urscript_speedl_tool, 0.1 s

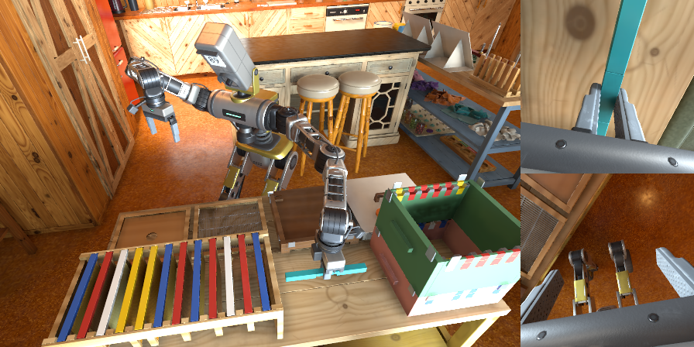R -372 530 927, 0 100 0, -85 0 53, 110. L 156 735 478, 0 100 0, 11 0 -99, 17. Base. Camera 821, -2 62 79, 100 4 0

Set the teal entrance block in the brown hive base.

speedl(in_tool([0.000, 0.000, 0.000, 0.00, 0.00, 0.00]), a=5) # right
rq_move(0) # right
speedl(in_tool([0.000, 0.004, -0.042, 0.00, 0.00, 0.00]), a=5) # left
rq_move(254) # left
set_base([0.000, 0.000, 0.00])
